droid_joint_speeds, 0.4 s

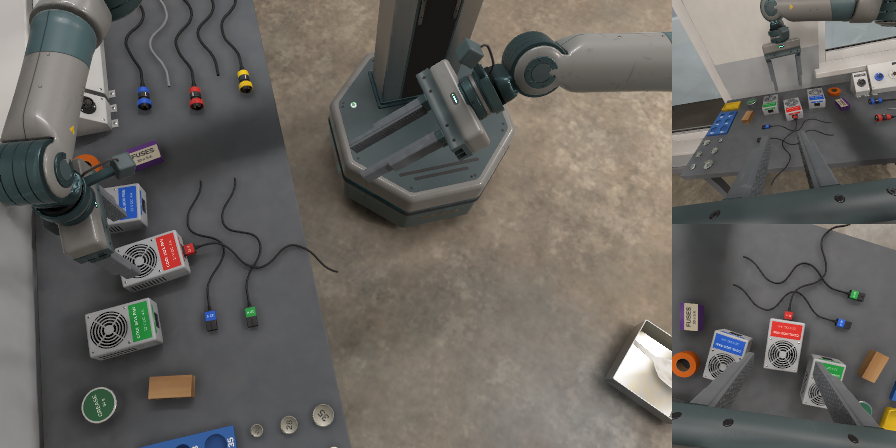R joints 76 82 -67 74 -93 99 -105, 487 -734 142, 0 4 -100, 99 12 0, 90. L joints 93 2 -93 106 -125 31 40, 478 -344 244, 10 -88 -46, -99 -9 -6, 41. Torso joints 626. Camera 824 -468 956, -34 8 -94, 22 97 0

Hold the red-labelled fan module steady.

[0.08, 0.00, -0.09, 0.00, 0.01, 0.00, 0.00, 0.29, 0.00, 0.00, 0.00, 0.00, 0.00, 0.00, 0.00, 0.68, 0.001]
